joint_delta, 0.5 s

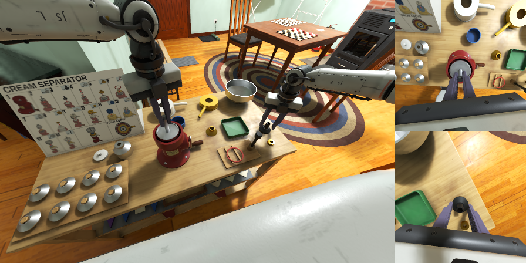R joints 93 68 -112 83 -87 71 -131, 467 -471 28, 1 0 -100, -56 -83 0, 46. L joints 115 10 -108 85 -64 80 -96, 456 4 204, 0 0 -100, 26 -96 0, 13. Torso joints 268. Base. Head -15 52. Camera 143 -20 521, 60 -16 -78, -26 -96 0

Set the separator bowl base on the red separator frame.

R499499500499500500499500 L518491469500524477790487
